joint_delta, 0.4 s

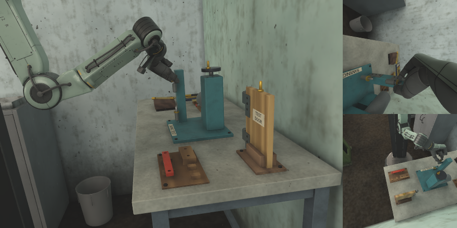R joints -17 8 113 52 -91 -112, 508 309 201, 55 46 -70, -62 79 3, 8, tips 20 36 149, 21 73 150, 8 53 81, -13 50 73. Torso joints 764. Camera 627 -657 339, -13 95 -27, 99 11 -8

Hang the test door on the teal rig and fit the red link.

R500495491500509489492t501504499i500496499m500500500r500500500
